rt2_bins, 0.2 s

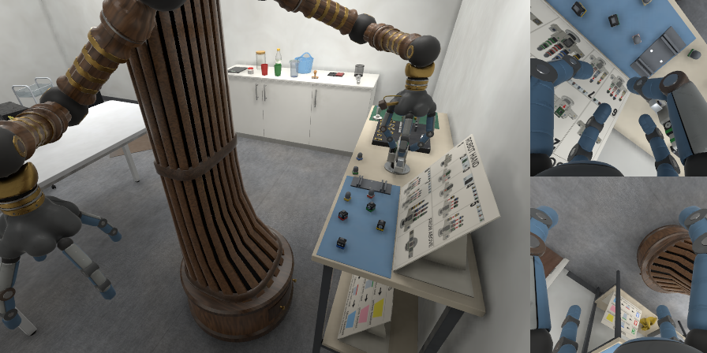R 50 -639 980, 0 0 -100, 0 100 0, 195, tips 0 -110 179, 109 0 179, 0 109 179, -109 0 179. L 631 138 1008, 5 -9 -99, -100 3 -5, 39, tips 0 29 179, 59 0 179, 0 -29 179, -61 0 179. Base. Camera 581 -784 1448, -37 74 -56, 90 43 -3

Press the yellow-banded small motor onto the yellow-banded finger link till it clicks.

0 128 128 128 128 128 128 0 128 128 128 128 128 128 128 128 128 128 128 128 127 94 113 126 127 126 204 128 128 128 122 128 128 128 128 128 134 128 128 128 128 128
